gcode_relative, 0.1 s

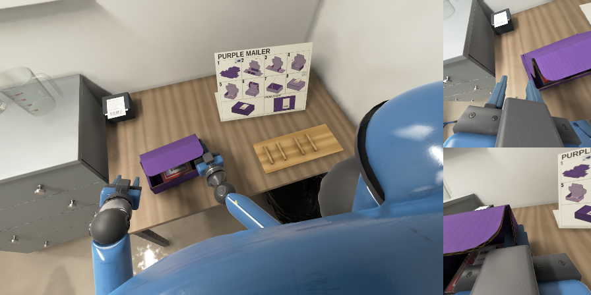R 512 -128 895, 100 2 -6, 2 -100 1, 6. L 439 136 962, 75 -9 -66, -38 -86 -32, 42. Base. Camera 90 -28 1599, 46 -21 -86, -42 -91 0

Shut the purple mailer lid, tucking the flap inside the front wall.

T1 G91 G1 X0.0 Y0.0 Z0.0 A0.0 B0.0 C0.0 S0.0
T2 G91 G1 X3.7 Y-10.6 Z12.0 A5.1 B2.3 C-5.4 S42.3
